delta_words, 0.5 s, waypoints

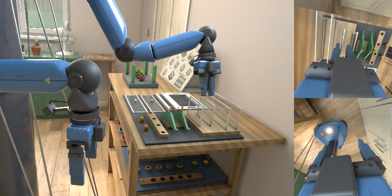R -125 348 466, 0 100 0, -5 0 -100, 94. L 255 253 834, 9 94 -33, -97 1 -25, 21. Base. Camera 393, 3 33 94, 100 -8 0

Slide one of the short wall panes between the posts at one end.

L right 3 down 61 near 8 tipaway 0 B500500500
